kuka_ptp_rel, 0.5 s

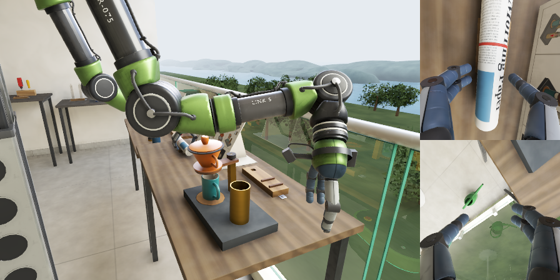R joints 34 13 87 -40 -105 -87, 418 -529 177, 1 1 -100, 73 69 2, 75, tips 0 -47 145, 12 45 147, -12 45 147. L joints 9 12 63 6 -32 147, 597 331 38, 7 27 -96, 97 -24 0, 65, tips 0 42 145, 12 -40 146, -12 -40 146. Torso joints 817. Base. Camera -18 -744 471, 56 77 -31, 80 -59 -1

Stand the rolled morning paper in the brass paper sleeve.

R: PTP_REL {A1 6.14, A2 11.56, A3 -21.74, A4 2.56, A5 3.42, A6 12.72}
R: GRIP(75.5)
L: PTP_REL {A1 0.04, A2 -0.06, A3 0.11, A4 0.07, A5 -0.03, A6 -0.08}
L: GRIP(65.1)
